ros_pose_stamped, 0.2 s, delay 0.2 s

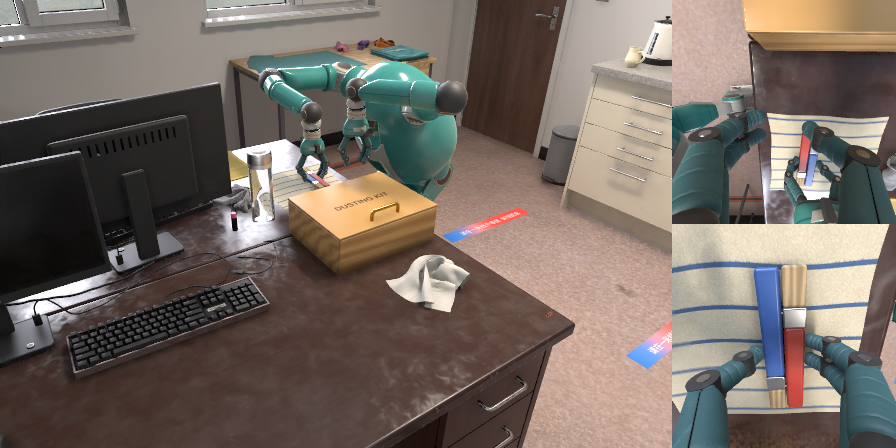R 428 60 25, 0 0 -100, -100 4 0, 42, tips 0 -30 145, 12 29 146, -12 29 146. L 366 228 134, 1 -1 -100, 100 -5 1, 40, tips 0 29 146, 12 -28 147, -12 -28 147. Base. Camera 1302 1485 810, -49 -71 -51, -83 56 1
right_pose: {position: {x: 0.4276, y: 0.0603, z: 0.0249}, orientation: {x: 0.693, y: -0.721, z: 0.001, w: 0.000}}
right_gripper: {position: 0.0421}
right_thumb: {thumb_x: 0.0000, thumb_y: -0.0298, thumb_z: 0.1453}
right_index: {index_x: 0.0115, index_y: 0.0295, index_z: 0.1464}
right_middle: {middle_x: -0.0115, middle_y: 0.0293, middle_z: 0.1464}
left_pose: {position: {x: 0.3662, y: 0.2280, z: 0.1335}, orientation: {x: 0.725, y: 0.689, z: 0.001, w: 0.005}}
left_gripper: {position: 0.0395}
left_thumb: {thumb_x: 0.0000, thumb_y: 0.0288, thumb_z: 0.1455}
left_index: {index_x: 0.0115, index_y: -0.0278, index_z: 0.1467}
left_middle: {middle_x: -0.0115, middle_y: -0.0278, middle_z: 0.1467}
base: {forward: 0.0000, left: 0.0000, turn_left: 0.000}

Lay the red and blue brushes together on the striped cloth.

right_pose: {position: {x: 0.4277, y: 0.0604, z: 0.0203}, orientation: {x: 0.693, y: -0.721, z: 0.001, w: 0.000}}
right_gripper: {position: 0.0275}
right_thumb: {thumb_x: 0.0000, thumb_y: -0.0175, thumb_z: 0.1421}
right_index: {index_x: 0.0115, index_y: 0.0185, index_z: 0.1435}
right_middle: {middle_x: -0.0115, middle_y: 0.0194, middle_z: 0.1444}
left_pose: {position: {x: 0.3662, y: 0.2280, z: 0.1335}, orientation: {x: 0.726, y: 0.688, z: 0.000, w: 0.004}}
left_gripper: {position: 0.0400}
left_thumb: {thumb_x: 0.0000, thumb_y: 0.0290, thumb_z: 0.1460}
left_index: {index_x: 0.0115, index_y: -0.0282, index_z: 0.1468}
left_middle: {middle_x: -0.0115, middle_y: -0.0282, middle_z: 0.1468}
base: {forward: -0.0001, left: 0.0000, turn_left: 0.000}
